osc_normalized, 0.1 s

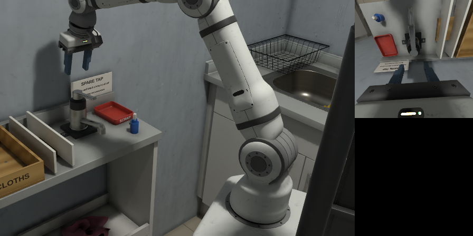R 685 -109 216, 22 -9 -97, 36 93 -1, 52. Camera -69 909 724, 33 -82 -47, -91 -41 7

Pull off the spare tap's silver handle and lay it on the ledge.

[-0.002, 0.000, -0.056, 0.000, 0.000, 0.000, 0.05]
